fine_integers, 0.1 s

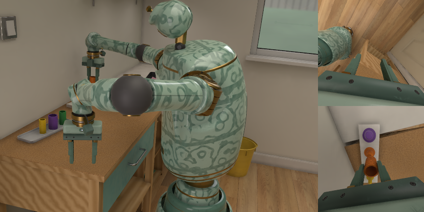R 433 -676 889, 0 0 -100, -91 41 0, 34. L 449 198 860, 1 0 -100, 100 -2 1, 56. Base. Camera 407 1157 1361, -18 -93 -32, -98 16 7
43327,-67588,88889,-17045,26367,39,3445,44933,19766,85971,22451,21940,80,5551,0,0,0

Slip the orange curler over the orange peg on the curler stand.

43102,-68154,88503,-17057,26395,-24,2947,44945,19782,85961,22454,21943,81,5551,0,-1,0
